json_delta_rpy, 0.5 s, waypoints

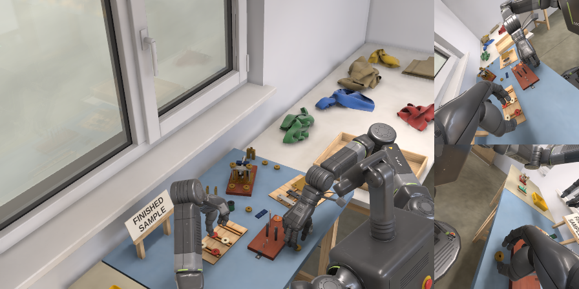R 339 2 40, 0 0 -100, 0 100 0, 33, tips 15 23 124, 24 70 125, 6 71 125, -10 40 66, -22 39 59. L 451 255 191, 0 0 -100, -25 97 0, 39, tips 15 -20 125, 24 -74 125, 7 -74 126, -10 -40 66, -22 -39 59. Base. Camera -361 931 1167, 64 -54 -54, -67 -75 -4

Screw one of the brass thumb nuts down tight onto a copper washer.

{"right": {"position": {"x": 0.4, "y": 0.1, "z": -24.6}, "rotation": {"roll": -0.2, "pitch": 0.2, "yaw": 0.4}, "grip": 0.35, "thumb": {"thumb_x": 0.1, "thumb_y": -0.5, "thumb_z": -0.1}, "index": {"index_x": 0.0, "index_y": -0.7, "index_z": -0.3}, "middle": {"middle_x": 0.0, "middle_y": -0.6, "middle_z": -0.2}, "ring": {"ring_x": 0.0, "ring_y": 0.1, "ring_z": -0.2}, "little": {"little_x": 0.2, "little_y": 0.0, "little_z": 0.4}}, "left": {"position": {"x": 0.1, "y": -0.1, "z": -0.1}, "thumb": {"thumb_x": -0.2, "thumb_y": 0.0, "thumb_z": 0.1}, "index": {"index_x": 0.0, "index_y": -0.1, "index_z": 0.0}, "ring": {"ring_x": 0.0, "ring_y": 0.1, "ring_z": -0.6}, "little": {"little_x": 0.1, "little_y": -0.2, "little_z": 0.2}}}
